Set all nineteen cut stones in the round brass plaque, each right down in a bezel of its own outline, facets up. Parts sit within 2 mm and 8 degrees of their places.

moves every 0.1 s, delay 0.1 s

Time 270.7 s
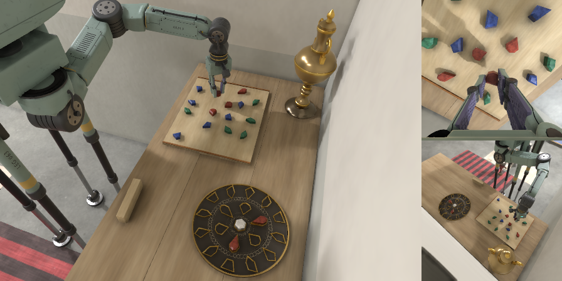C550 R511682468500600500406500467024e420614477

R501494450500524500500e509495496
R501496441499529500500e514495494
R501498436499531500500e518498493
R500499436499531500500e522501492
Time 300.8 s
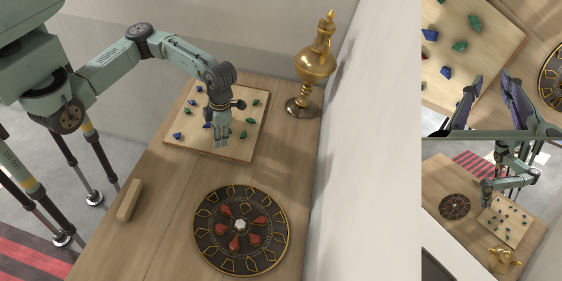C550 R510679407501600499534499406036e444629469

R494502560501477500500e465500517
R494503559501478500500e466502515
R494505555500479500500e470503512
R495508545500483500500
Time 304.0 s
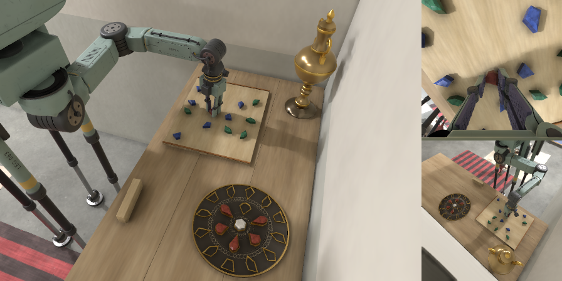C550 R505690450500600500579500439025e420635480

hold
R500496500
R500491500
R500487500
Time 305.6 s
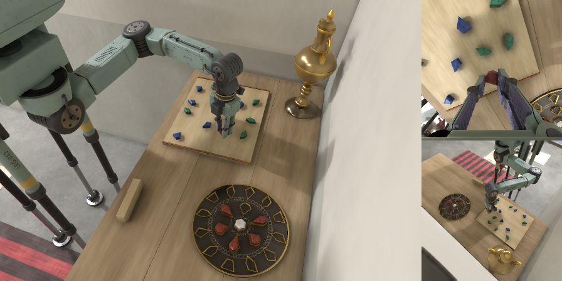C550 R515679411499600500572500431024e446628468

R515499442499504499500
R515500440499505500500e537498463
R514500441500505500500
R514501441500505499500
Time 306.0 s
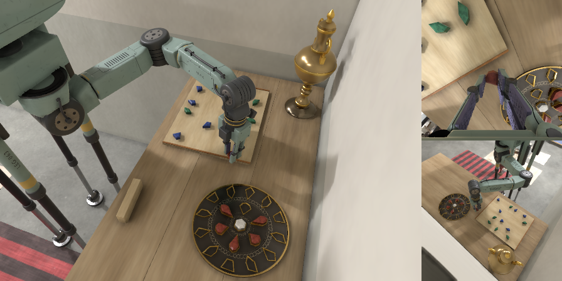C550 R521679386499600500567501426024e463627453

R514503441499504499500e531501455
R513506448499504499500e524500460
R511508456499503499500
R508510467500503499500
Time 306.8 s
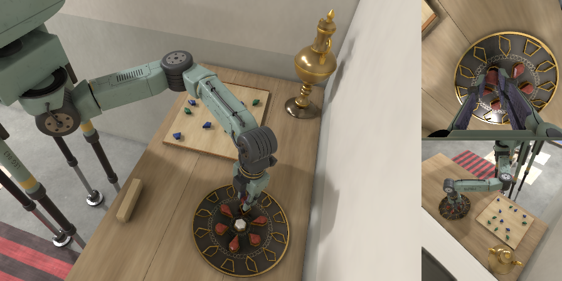C550 R530685350500600500560500420024e480629425

R500505500
hold
hold
hold
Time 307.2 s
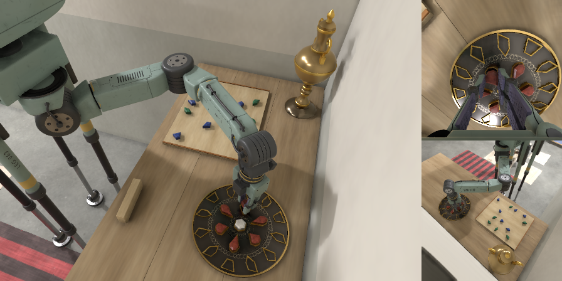C550 R530687349500600500560500420024e481630425

R500501501500501500500
R500503501
R500505500
R500505500
R500504500
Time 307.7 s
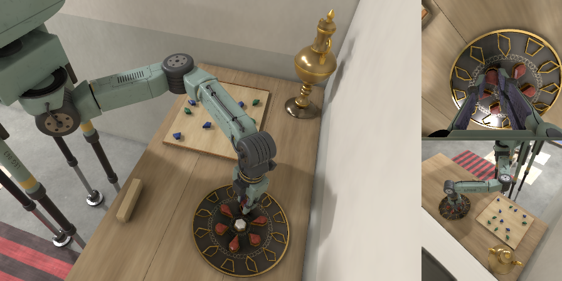C550 R530688350500600500559500420024e481631425

R500505500
R500505500
R500505500
R500504500
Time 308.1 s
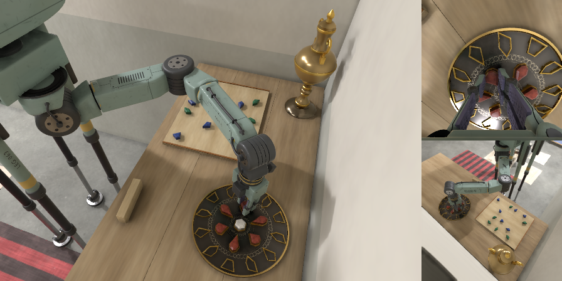C550 R530690350500600500559500420024e481632425

R500504500
hold
hold
R500500500
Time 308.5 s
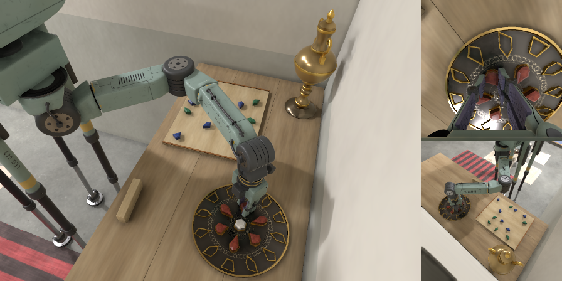C550 R530692350500600500559500420024e481633425

hold
hold
R500500500500500500510
R500500500500500500507
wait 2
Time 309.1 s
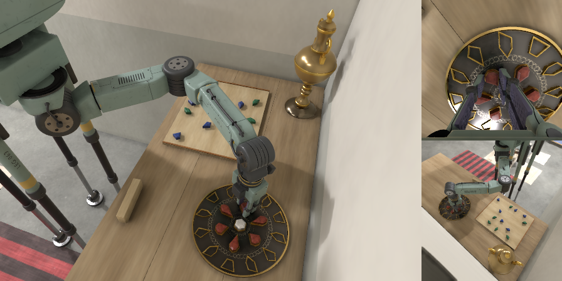C550 R530692350500600500559500420032e481633425

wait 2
R500496500e499495501
R500492500e500492499
R500487500
R500484501
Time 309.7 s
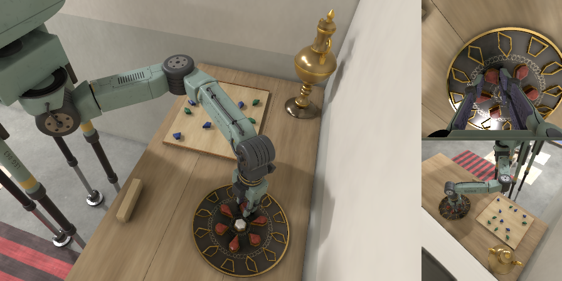C550 R530690350500600500559500420031e481632425

R498483506500502500500
R496483513500503500500
R492486523500504500500
R488489532500506501500e485493529
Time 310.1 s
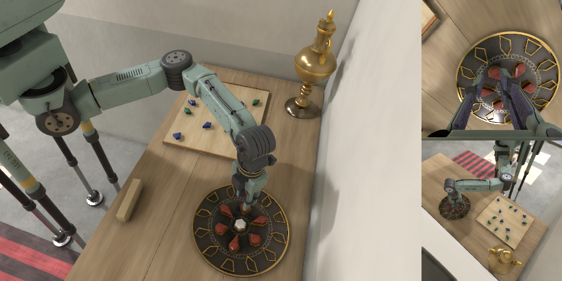C550 R529683352500600500558500418032e479629428

R485492543500507501500e479495538
R482495551500509500500e474499543
R481497554500510500500e470501544
R481499556500510501500e467502542
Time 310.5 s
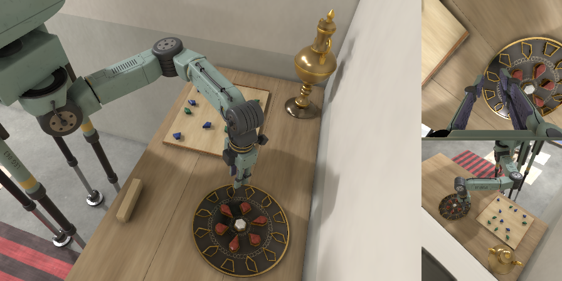C550 R523679370501600500549500413032e471627443

R480500556500510501500
R479501558500510501500
R480500557500510501500
R481501555501510501500e460503530
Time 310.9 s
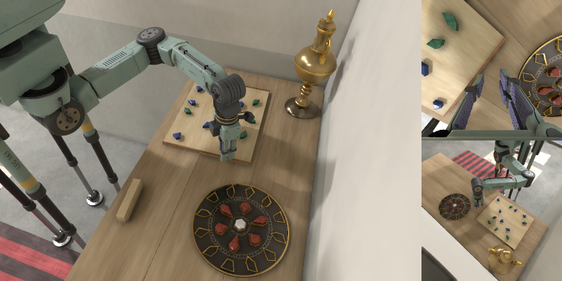C550 R514679394501600499535499406031e455629461

R480502557501510501500e457502528
R481503555500510501500e458505524
R483505549500509501500e461508520
R485508543501508500500e465508516
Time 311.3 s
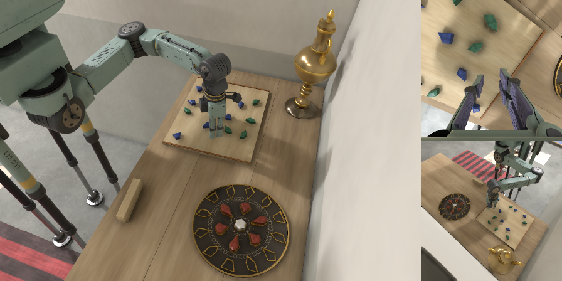C550 R506680417500600499521499402032e436631474

R489510532501506500500
R492511523
R496510513500502501500
R498508506
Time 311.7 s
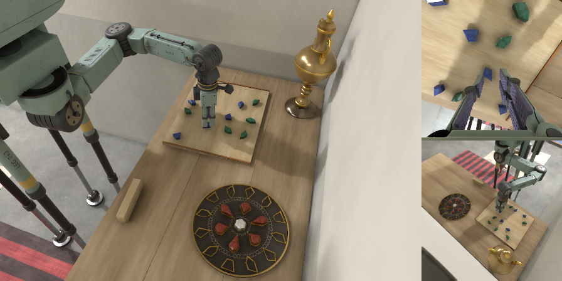C550 R501684432500600500512500401032e425635479

R499506502
R500505500
hold
hold
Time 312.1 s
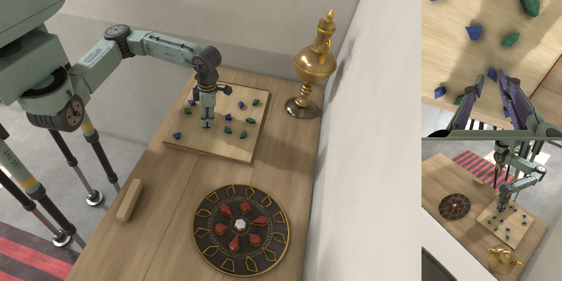C550 R500687433500600500511500401032e423637479

hold
R500503500
R500506500
R500508500
R500507500
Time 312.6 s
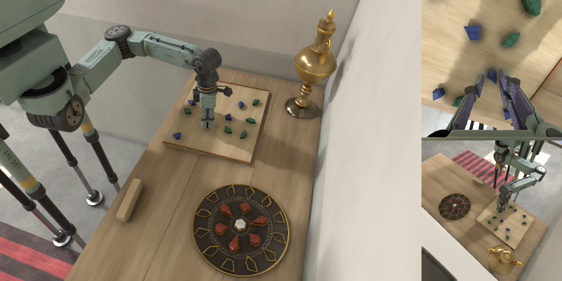C550 R500688433500600500511500401032e424638479

R500505500
R500503500
hold
hold
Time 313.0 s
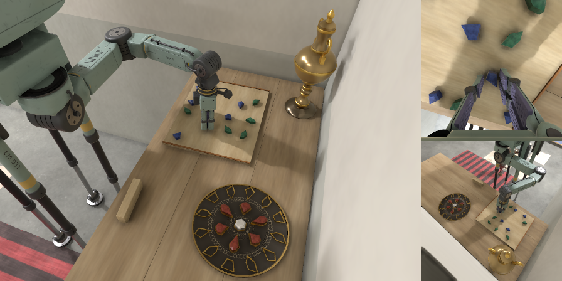C550 R500690433500600500511500401032e423639479

R500500500500501500469
hold
hold
hold
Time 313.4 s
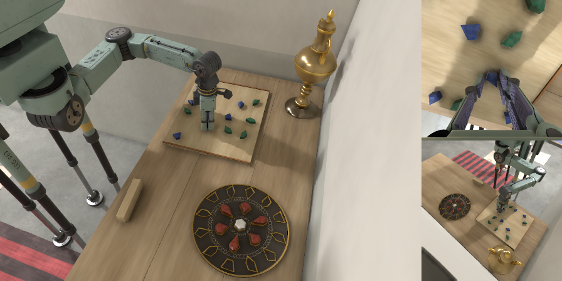C550 R500690433500600500510500401027e423639479

hold
hold
hold
hold
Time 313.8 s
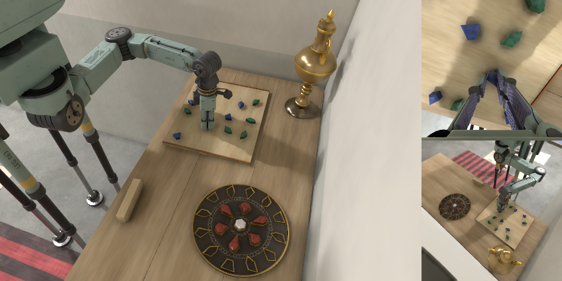C550 R500690433500600500510500401021e423639479

hold
hold
R500496500
R500492500
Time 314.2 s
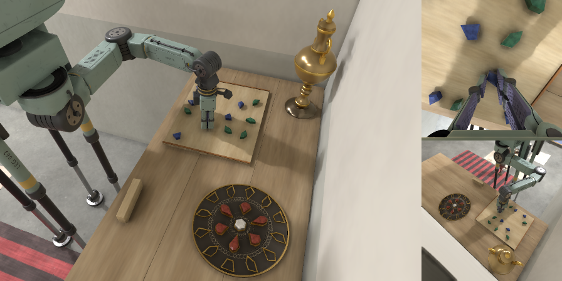C550 R500690433500600500510500401021e423639479

R500487500
R500484499500499500500e500489500
R503485494500498500500e505486498
R506487488500496500500e511490496
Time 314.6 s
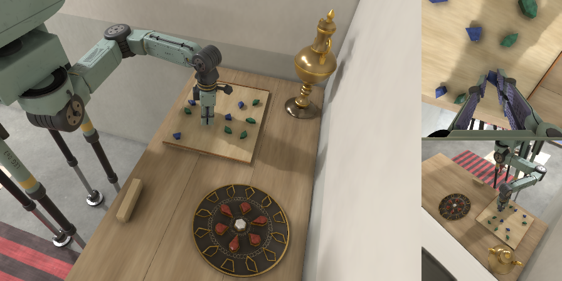C550 R501684433500600500511500401021e424636479

R511489477500494500500e521493492
R516490467500491500500e529491488
R520494458500488500500
R524496452500486499500
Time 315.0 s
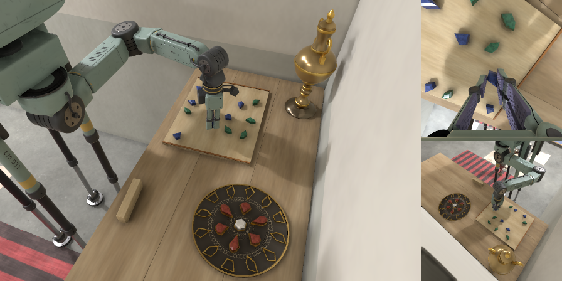C550 R506680422499600500522500402021e432632476

R526498447500485499500
R527499445500484499500e546493468
R527500444500484500500e544490464
R526500445500484499500
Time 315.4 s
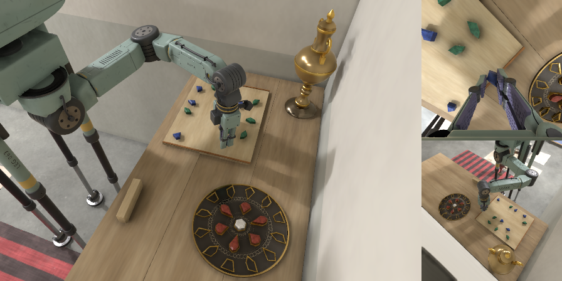C550 R517679399500600500543501410021e451630464

R526501445500484499500
R526503447500484499500
R523506452499486499500e530500460
R520508459499488499500e523500465
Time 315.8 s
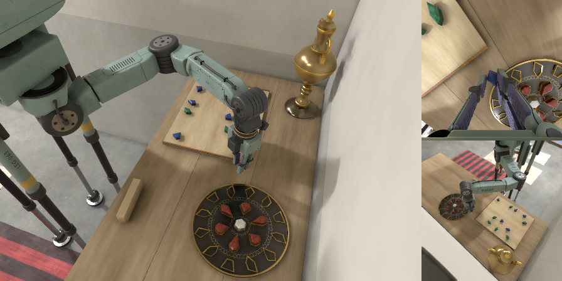C550 R528680376499600501563501423021e469628446

R516509469499491499500e516503474
R511511479500494499500e511504481
R506510489500496499500
R503508494
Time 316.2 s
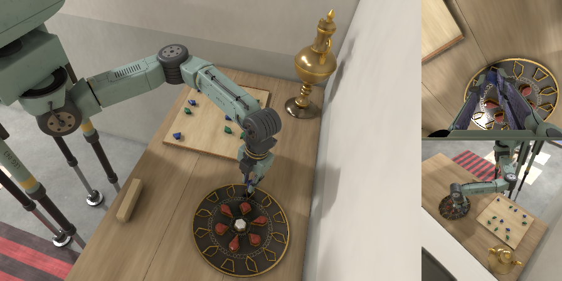C550 R534684364500600500572500431021e476629434

R501506498
R500505500
hold
hold
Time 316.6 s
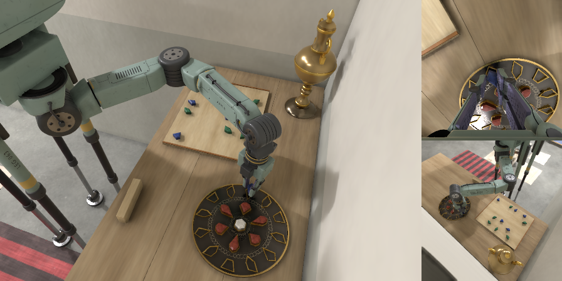C550 R534687363500600500573500431021e477630433

hold
R500501500500499500500
R500503500500498500500
R500505500500498500500
R500506500
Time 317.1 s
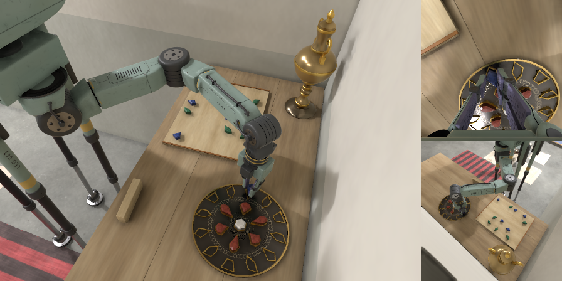C550 R534688363500600500574500433021e477631433

R499505500
R499505500
R500505500
R501505500
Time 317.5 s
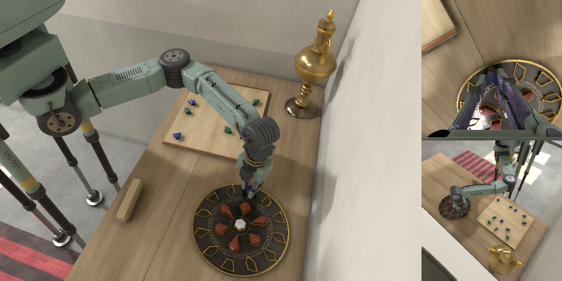C550 R534690363500600500574500433021e477632433

R500504500
R500503500
R500503500
hold
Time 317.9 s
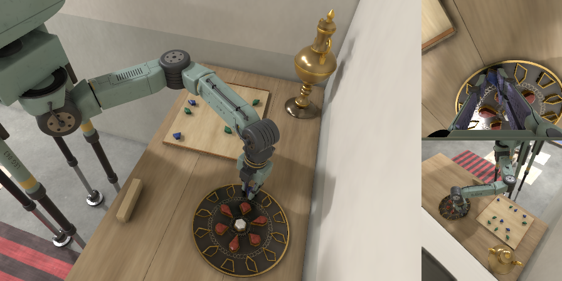C550 R534691363500600500574500433021e477633433

hold
hold
R500500500500500500510
R500500500500500500507
hold
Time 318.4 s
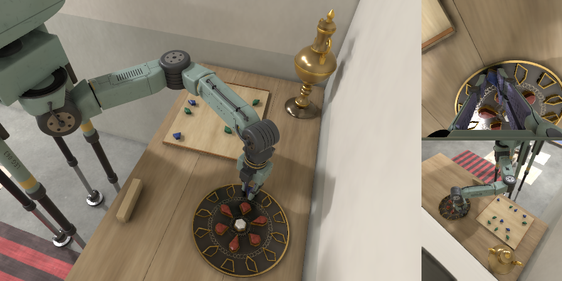C550 R534692363500600500574500433021e477633433

hold
hold
hold
R500496500
R500491500
